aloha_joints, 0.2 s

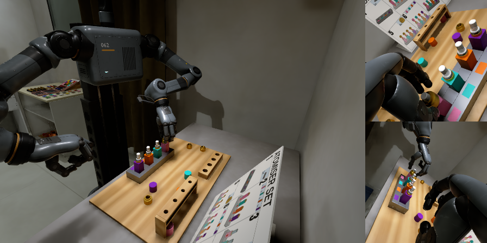R joints 8 60 3 91 117 -92 -79, 470 -355 181, 1 34 -94, 4 94 34, 9, tips 18 28 107, 25 64 109, 6 44 75, -13 40 67. L joints 41 46 -81 128 10 -76 80, 424 1 110, -1 0 -100, -96 29 1, 35, tips 17 -21 124, 26 -72 125, 6 -72 124, -13 -40 66. Torso joints 705. Camera 925 -482 493, -58 70 -40, 76 65 4
[0.722, 0.806, -1.406, 2.239, 0.182, -1.329, 1.399, 0.36, 0.017, -0.021, 0.124, 0.026, -0.072, 0.125, 0.006, -0.072, 0.124, -0.013, -0.040, 0.066, 0.138, 1.044, 0.049, 1.591, 2.037, -1.611, -1.376, 0.09, 0.018, 0.028, 0.107, 0.025, 0.064, 0.109, 0.006, 0.044, 0.075, -0.013, 0.040, 0.067, 0.705]

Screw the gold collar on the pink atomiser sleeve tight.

[0.670, 0.604, -1.378, 2.147, 0.109, -1.708, 1.719, 0.36, 0.016, -0.021, 0.124, 0.026, -0.072, 0.125, 0.006, -0.072, 0.124, -0.013, -0.040, 0.066, 0.138, 1.044, 0.049, 1.590, 2.037, -1.611, -1.378, 0.09, 0.018, 0.028, 0.107, 0.025, 0.063, 0.109, 0.006, 0.044, 0.074, -0.013, 0.040, 0.066, 0.706]
